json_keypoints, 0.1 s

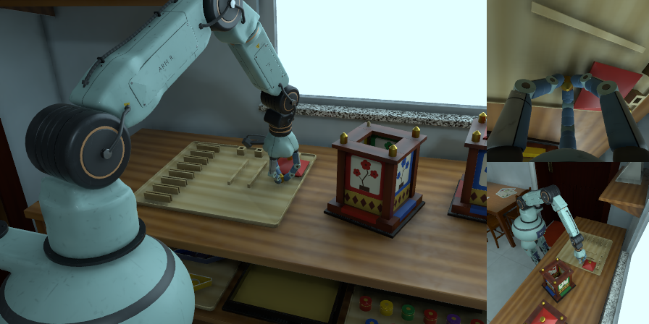R 584 -136 23, 15 6 -99, 97 -22 13, 11, tips 0 -15 146, 10 7 146, -12 7 146. Base. Camera -532 -497 660, 82 35 -45, 36 -93 -6
{"arm": {"points": [565.9, -143.5, 141.4, 568.8, -132.4, 20.9, 598.9, -139.4, 25.0], "thumb": [0.0, -14.6, 146.5], "index": [10.4, 7.1, 146.4], "middle": [-11.8, 6.7, 146.3]}, "base": [0.0, 0.0, 0.000]}

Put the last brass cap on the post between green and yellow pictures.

{"arm": {"points": [566.6, -148.5, 169.2, 574.6, -138.9, 49.4, 593.9, -143.5, 52.0], "thumb": [0.0, -5.4, 142.4], "index": [1.7, 1.0, 141.5], "middle": [-2.8, 1.4, 141.5]}}
